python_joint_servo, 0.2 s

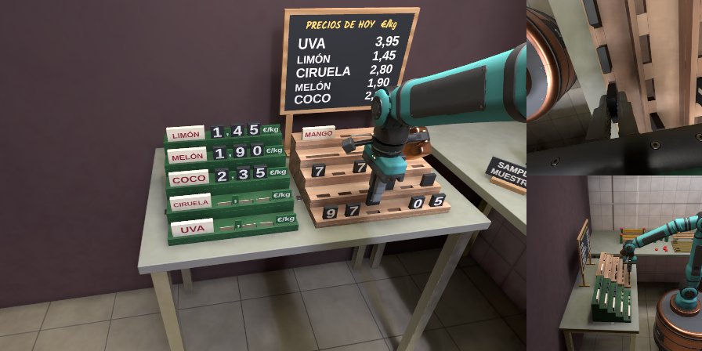R joints -21 -6 124 0 62 86, 524 174 32, 0 0 -100, 91 42 0, 10. Camera -169 280 526, 80 20 -57, 25 -97 2
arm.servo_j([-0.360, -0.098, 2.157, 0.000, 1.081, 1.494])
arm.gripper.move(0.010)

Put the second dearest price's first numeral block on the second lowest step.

arm.servo_j([-0.439, -0.116, 2.100, 0.001, 1.157, 1.573])
arm.gripper.move(0.000)
